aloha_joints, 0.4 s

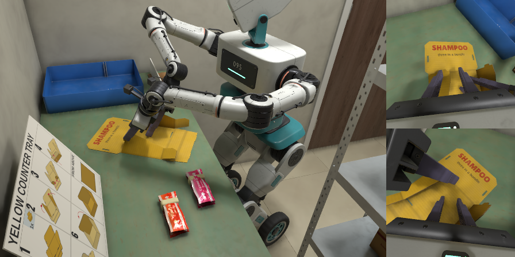R joints 116 23 -115 113 77 -71 99, 501 -84 18, 49 -6 -87, -12 -99 0, 40. L joints 98 16 -96 73 110 -56 10, 577 -70 50, 18 -55 -82, -70 -65 29, 50. Torso joints 198. Base. Camera 950 835 748, -48 -66 -58, -82 57 3
[1.709, 0.284, -1.669, 1.271, 1.912, -0.972, 0.179, 0.39, 2.027, 0.398, -2.002, 1.967, 1.345, -1.240, 1.732, 0.31, 0.198, 0.000, 0.000, 0.000]

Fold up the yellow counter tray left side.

[1.689, 0.274, -1.675, 1.260, 1.915, -0.972, 0.170, 0.40, 2.011, 0.392, -2.011, 1.956, 1.345, -1.229, 1.729, 0.31, 0.197, 0.000, 0.000, 0.000]
